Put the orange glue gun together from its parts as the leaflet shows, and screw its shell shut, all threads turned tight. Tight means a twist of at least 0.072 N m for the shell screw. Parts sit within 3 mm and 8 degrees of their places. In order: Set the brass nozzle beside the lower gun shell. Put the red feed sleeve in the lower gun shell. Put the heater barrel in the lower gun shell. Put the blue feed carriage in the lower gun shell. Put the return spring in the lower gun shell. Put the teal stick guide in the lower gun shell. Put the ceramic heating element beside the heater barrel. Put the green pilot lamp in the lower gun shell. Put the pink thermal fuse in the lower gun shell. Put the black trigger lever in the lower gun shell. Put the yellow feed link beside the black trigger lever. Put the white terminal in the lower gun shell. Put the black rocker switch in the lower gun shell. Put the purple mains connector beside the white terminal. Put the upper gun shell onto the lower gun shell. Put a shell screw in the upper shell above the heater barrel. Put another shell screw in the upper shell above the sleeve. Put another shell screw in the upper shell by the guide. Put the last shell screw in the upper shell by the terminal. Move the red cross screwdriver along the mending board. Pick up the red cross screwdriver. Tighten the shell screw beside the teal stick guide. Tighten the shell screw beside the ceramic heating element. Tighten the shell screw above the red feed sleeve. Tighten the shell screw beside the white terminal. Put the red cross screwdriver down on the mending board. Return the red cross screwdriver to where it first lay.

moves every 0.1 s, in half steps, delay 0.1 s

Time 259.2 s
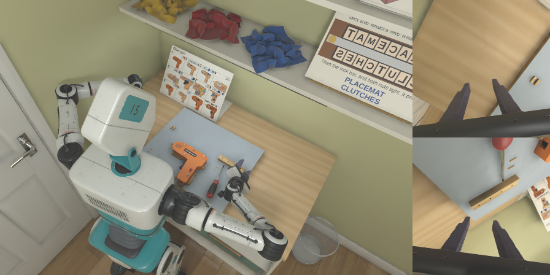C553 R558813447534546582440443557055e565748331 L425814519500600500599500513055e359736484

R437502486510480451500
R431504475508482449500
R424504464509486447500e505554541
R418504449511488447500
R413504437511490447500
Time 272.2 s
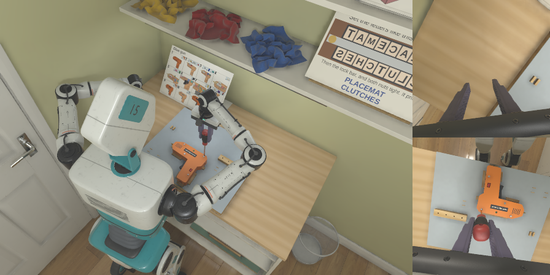C553 R510782464500600500423500564033e553732405 L425814519500600500599500513055e359736484

R500510500500608500500e502498496
R500510500502610500500e503494494
R500510502502612502500e503494494
R500510502502612502500e503494494
R500510502502610500500e503492494
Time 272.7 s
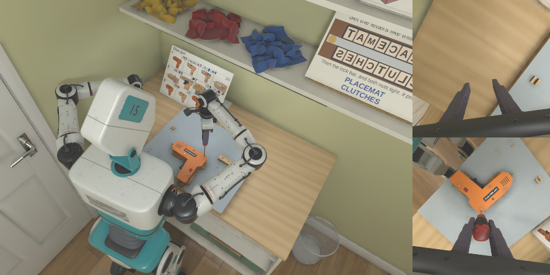C553 R510782464500600500513500599033e554729405 L425814518500600500599500513055e359736484

R500510504502610500500
R501510504502610500500
R501510504502610500500
R502510502502610500500e503490492
R502510502502610500500e501488494
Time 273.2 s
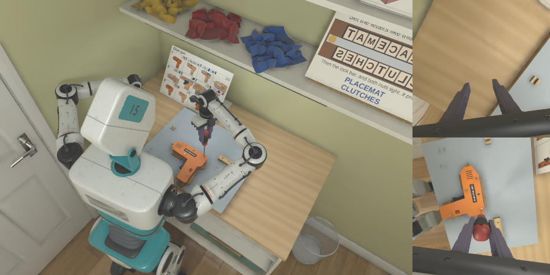C553 R510782464500600499591501542033e553727404 L425814519500600500599500513055e359736484

R502510502502612498500e501490494
R502510502502612498500e500492496
R504510502502610498500e500490496
R504510502500610498500e500490496
R504510502500610498500e498490498
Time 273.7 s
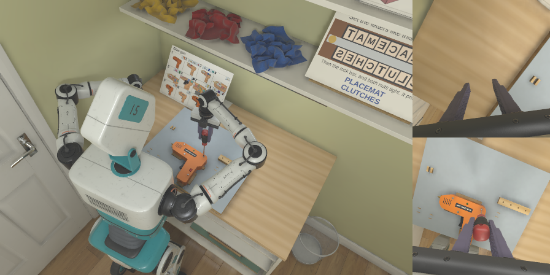C553 R510782464499600500584500445033e553724403 L425814519500600500599500513055e359736484

R504510502500610498500e499488496
R504510500500610498500e499488496
R504510500500610498500e499488496
R502510500500612498500e496488498
R502510500500612498500e494484499
